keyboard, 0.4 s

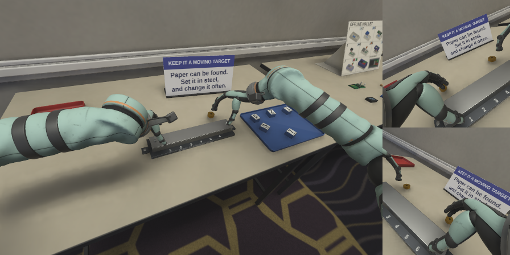R 130 348 420, -33 93 -17, -51 -3 86, 66, tips 12 0 105, 20 79 105, 6 79 105. L -68 355 331, 37 92 15, 37 0 -93, 66, tips 13 0 105, 20 -79 106, 6 -79 106. Base. Head -14 27. Camera 1220, 5 70 71, 100 -7 0

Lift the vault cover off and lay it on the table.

R> d3 f32 s10 k2 e7 j2 L> d2 f26 s2 i1 q1 l1
